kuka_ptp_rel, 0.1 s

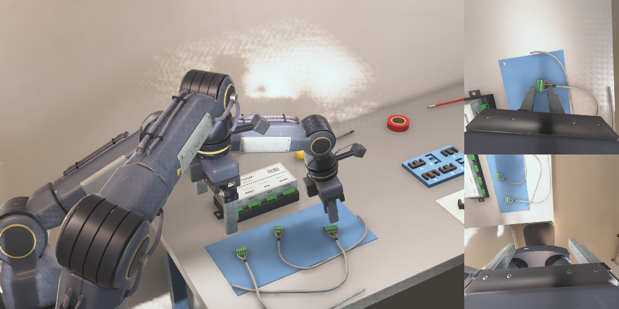R joints -32 15 10 83 -18 95 42, 372 -63 1167, 0 0 -100, 0 -100 0, 110. L joints -13 70 2 33 -22 72 4, 706 67 912, 18 -4 -98, -24 -97 0, 25. Torso joints 489. Camera 44 -860 1892, 34 74 -58, 89 -45 -5

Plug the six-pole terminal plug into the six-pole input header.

L: PTP_REL {A1 0.13, A2 -0.23, A3 -0.21, A4 1.60, A5 -0.06, A6 -1.79, A7 0.85}
